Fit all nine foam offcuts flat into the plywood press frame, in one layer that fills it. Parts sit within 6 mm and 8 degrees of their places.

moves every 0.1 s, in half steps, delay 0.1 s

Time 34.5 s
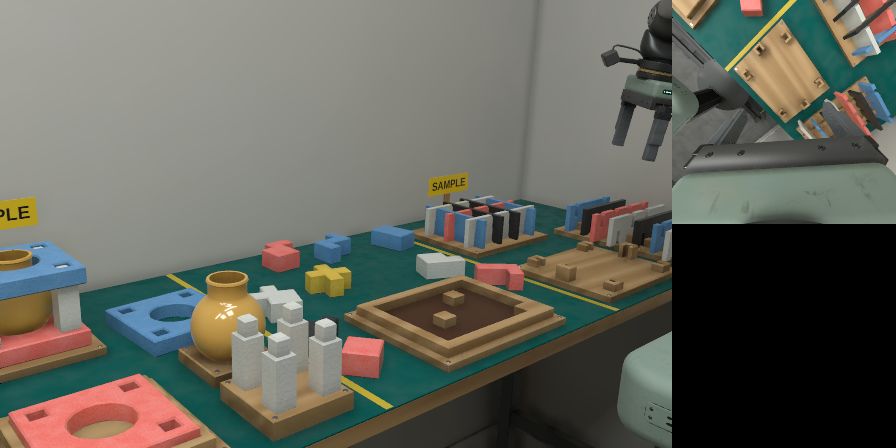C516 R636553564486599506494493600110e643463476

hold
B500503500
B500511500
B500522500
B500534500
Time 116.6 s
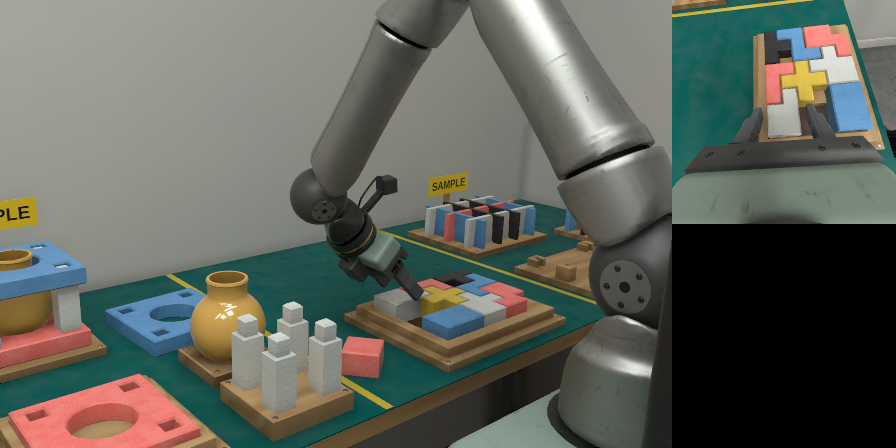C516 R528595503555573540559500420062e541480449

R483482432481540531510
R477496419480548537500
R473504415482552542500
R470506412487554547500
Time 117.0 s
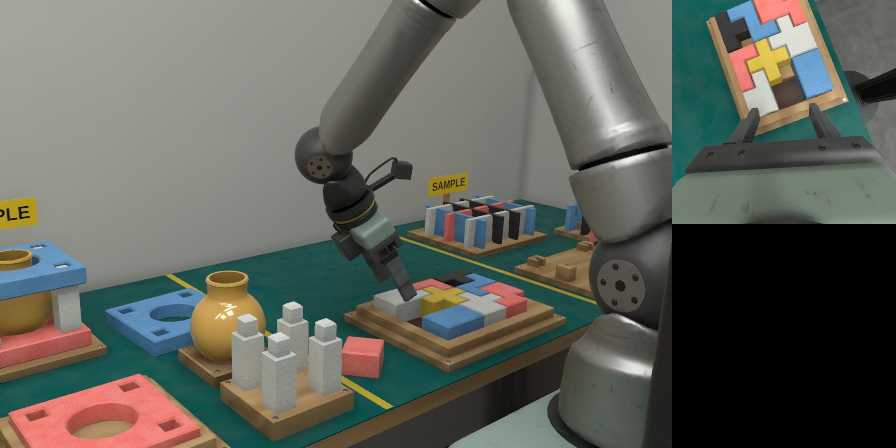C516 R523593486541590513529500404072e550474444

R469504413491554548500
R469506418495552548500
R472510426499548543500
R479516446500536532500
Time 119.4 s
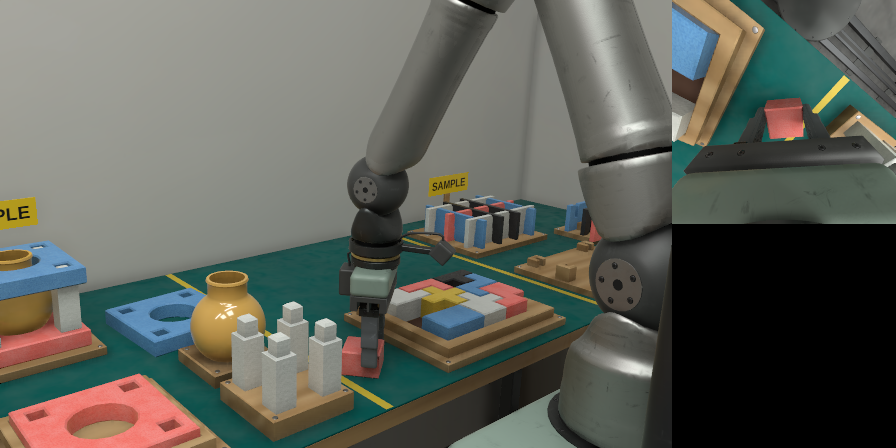C516 R514608464500600500480500402047e553471440

hold
hold
hold
hold
R500492500
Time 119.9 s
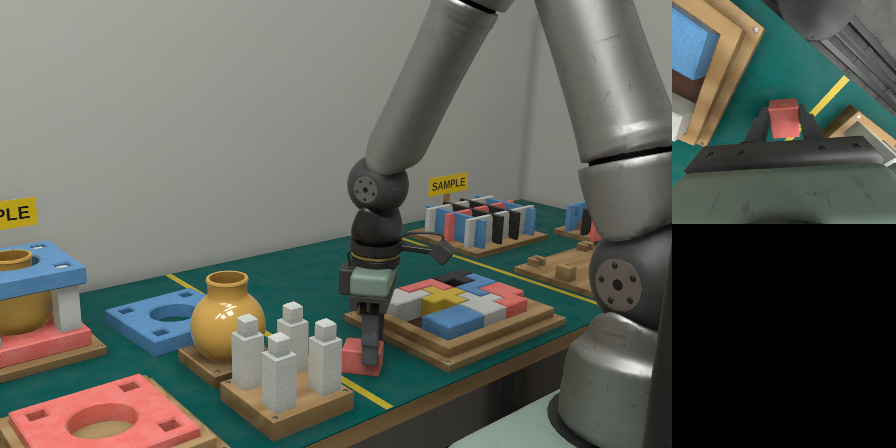C516 R514608464500600500480500402041e554471440

R503482503500502500500
R513460516500512500500
R527440533500526500500
R548432557500544500500
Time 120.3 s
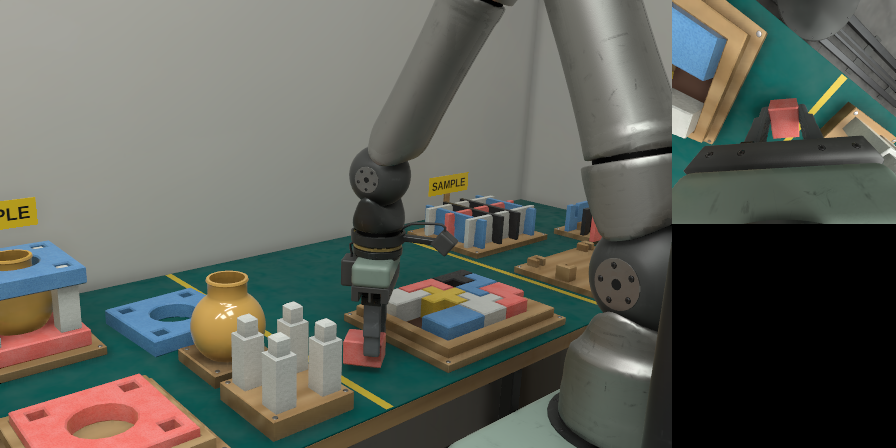C516 R516601467500600500474500404040e560468434

R563440578500558500500
R570466586500564500500
R568492580500562500500
R550510562500546500500
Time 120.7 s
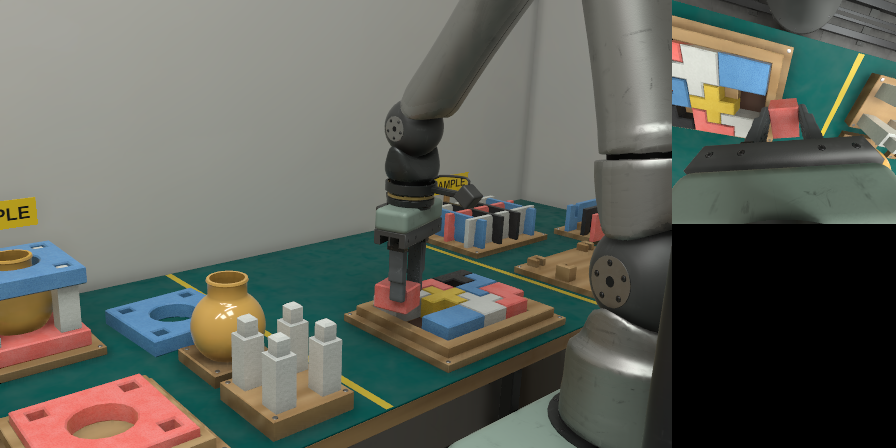C516 R530591483500600500435500424040e566466433

R530518536500528500500
R512516518500514500500
R504510506
hold
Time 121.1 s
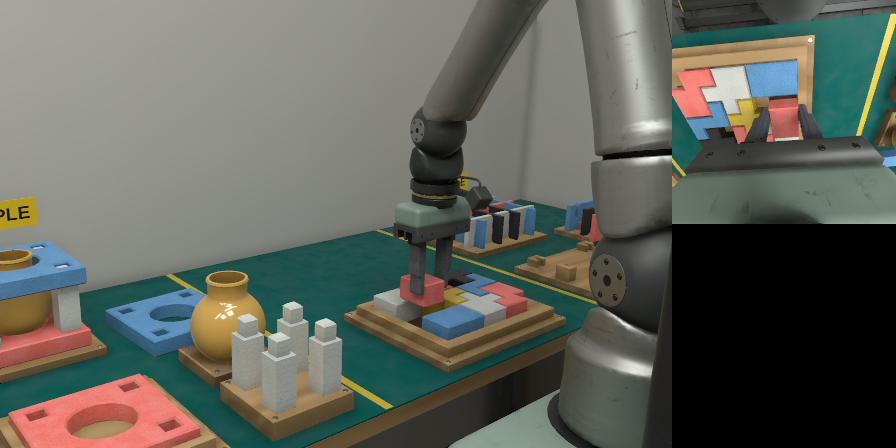C516 R536594491499600499422499438040e566468438

hold
hold
R500504500501500498500
R500508500
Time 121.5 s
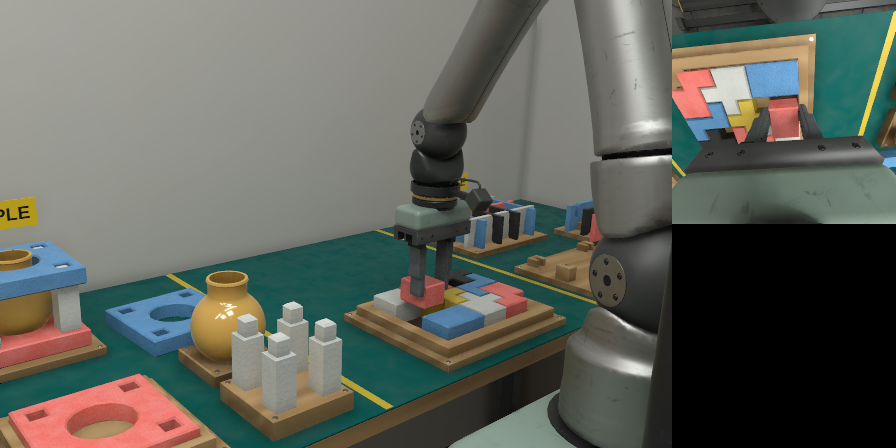C516 R536594491500600500422500437040e565468438

R501516498
R501524498500498500500e500508520
R500530500
R499530502
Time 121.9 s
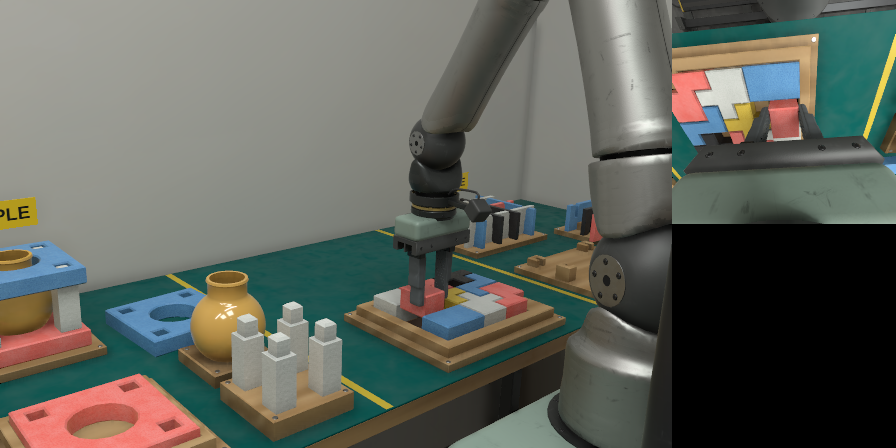C516 R536599490500600500422500437040e565470442

R500526500
R500522500
R500514500
R500508500
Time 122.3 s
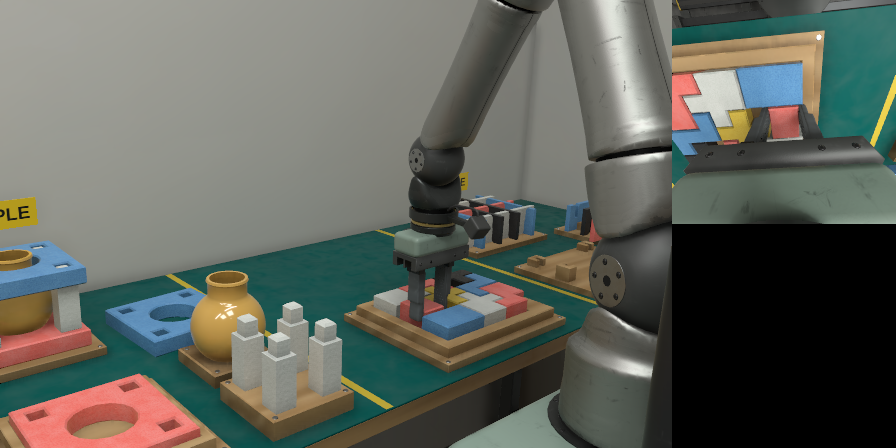C516 R536604490500600500422500437040e563471446

hold
hold
hold
R500500500500500500521
hold
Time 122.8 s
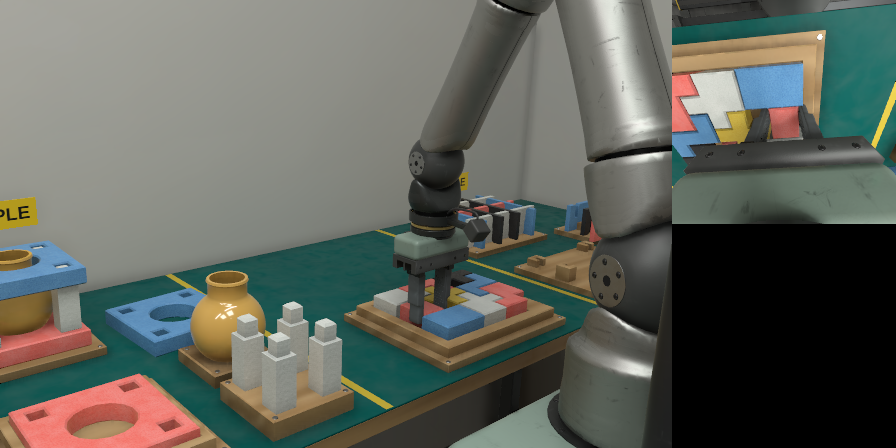C516 R536604490500600500422500437042e563472446

hold
hold
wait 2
R500480500
R500454500
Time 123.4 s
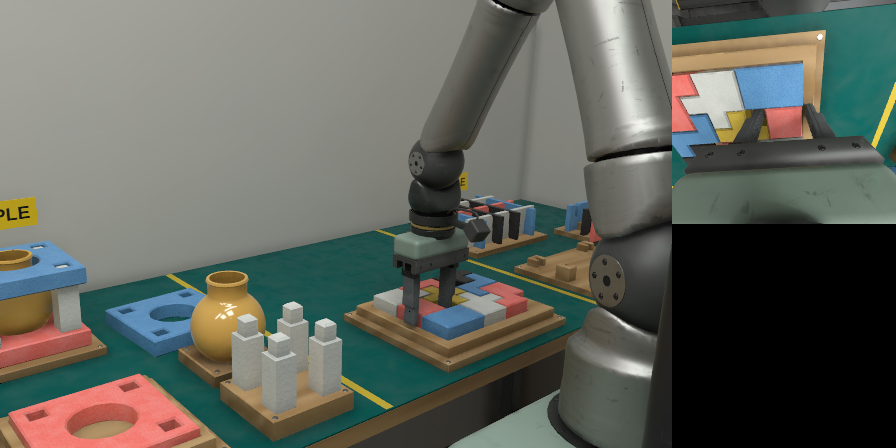C516 R536603491500600500422500437061e564471445

R500404500
R499364502
R501362498
R501384498498500499540
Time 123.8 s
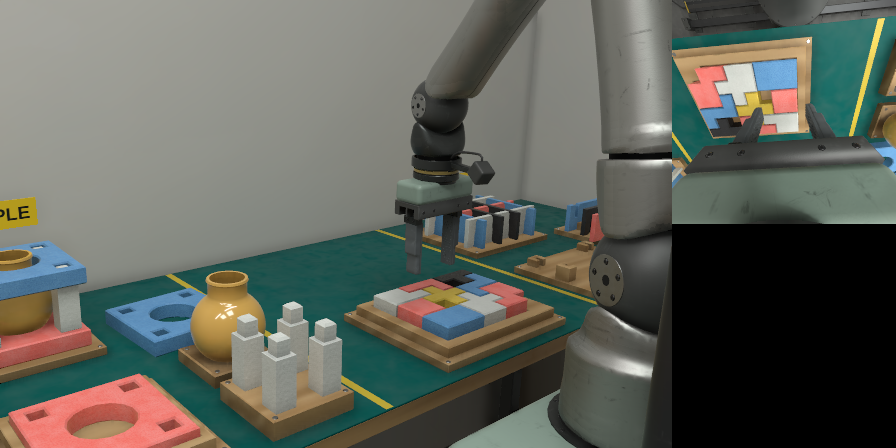C516 R536578490500600500422500437061e570464426

R500424500498500499540
R500460500499500502538
R499486502
hold
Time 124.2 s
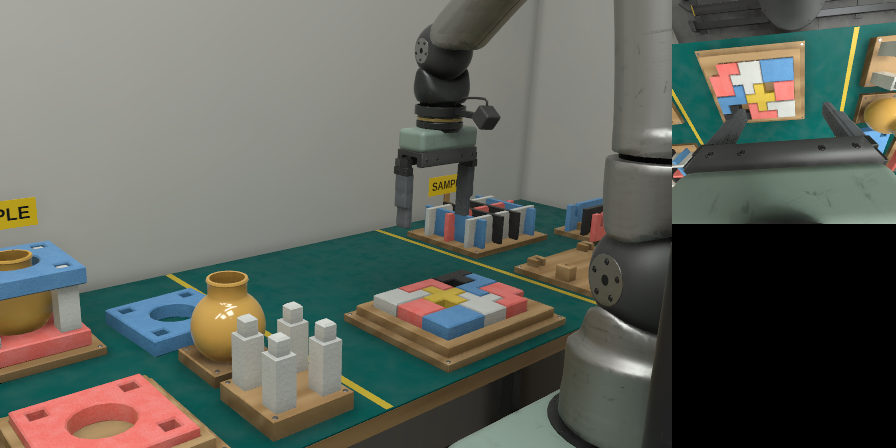C516 R536567490500600500423500437110e572463420

hold
hold
hold
hold
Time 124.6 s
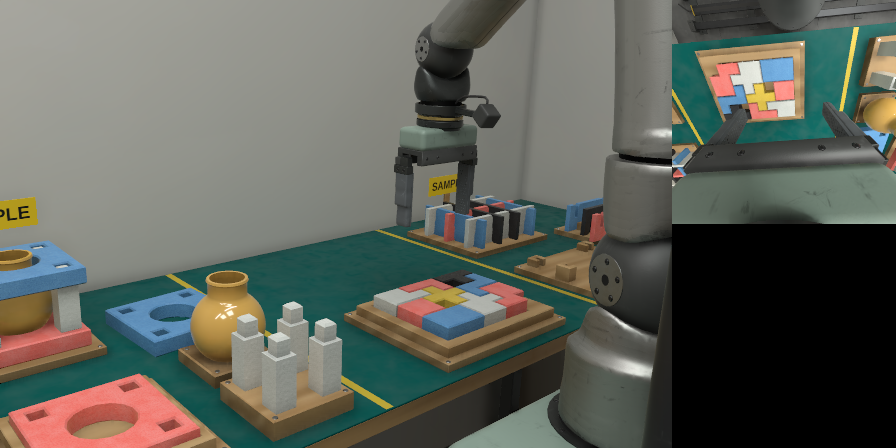C516 R536567490500600500423500437110e572463420

hold
hold
hold
hold
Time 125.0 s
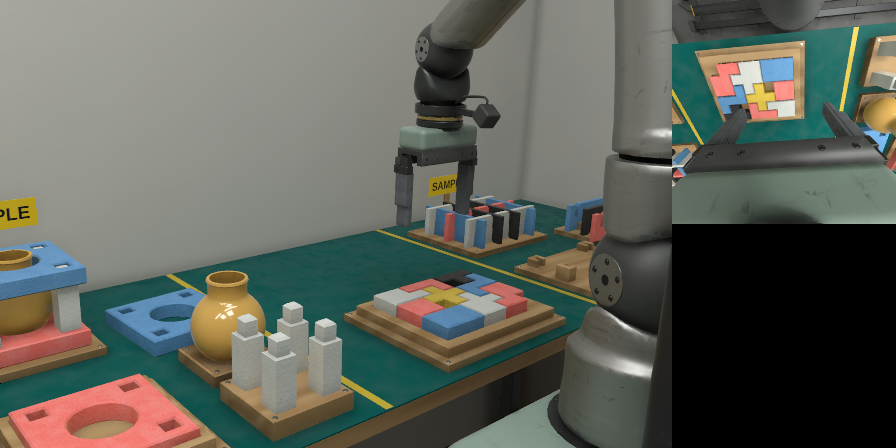C516 R536567490500600500422500437110e572463420

hold
hold
hold
hold
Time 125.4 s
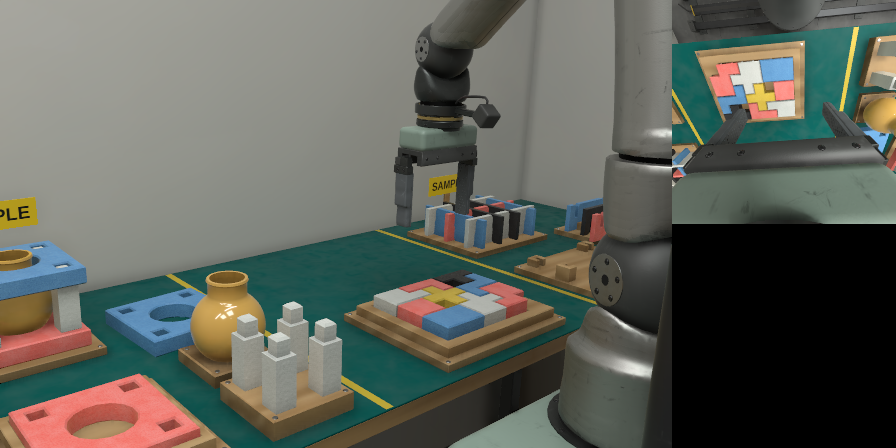C516 R536567490500600500422500437110e572463420

done
